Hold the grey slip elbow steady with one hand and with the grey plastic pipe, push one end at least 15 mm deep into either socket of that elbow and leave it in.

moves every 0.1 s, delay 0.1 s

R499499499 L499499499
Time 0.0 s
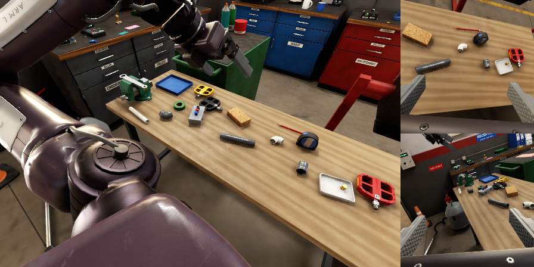C545 R597579268436507577576521562110e595579149 L517552355563573526565468432110e409534315 E556545

B501500503
B504499513
B507499525
B511499537
B514498548
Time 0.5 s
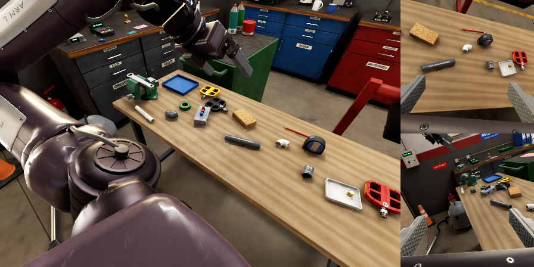C545 R597579268436507577576521562110e593579147 L517552355563573526565468432110e411534317 E556545

B517497558
B519498565
B520498570
B521498574
B522498575
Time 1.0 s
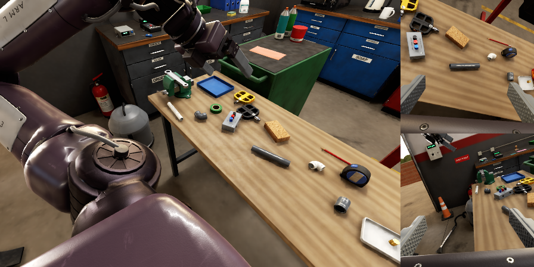C545 R597579268436507576576521562110e595579149 L517552355563573526565468432110e409534316 E556545

B522498574
B520497572
B519498567
B517498560
B515498551
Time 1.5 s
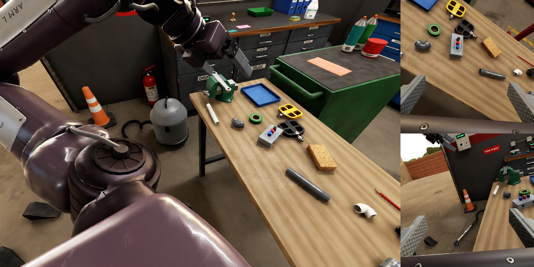C545 R597579268436507576576521562110e593579146 L517552355563573526565468432110e410534316 E556545

L499500499 B512498541
B508499530
B505499518
hold
hold
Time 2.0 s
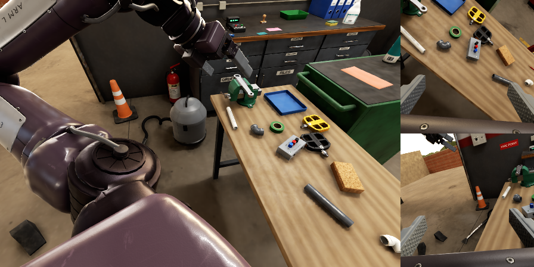C545 R597579268436507576576521562110e595579148 L517552355563573526565468432110e409534315 E556545

hold
hold
hold
hold
E488501
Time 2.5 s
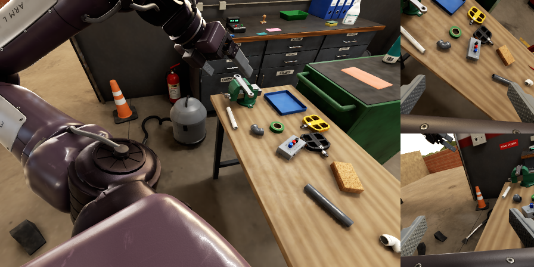C545 R597579268436507577576521562110e595579149 L517552355563573526565468432110e409534315 E556545

E461502
E428503
E401504
E390505
E399504
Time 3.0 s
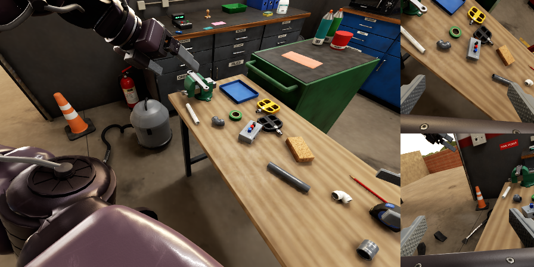C546 R577579301412507547548521585110e619578189 L470552353549573547586468461110e384534276 E535546

E427503
hold
hold
hold
hold
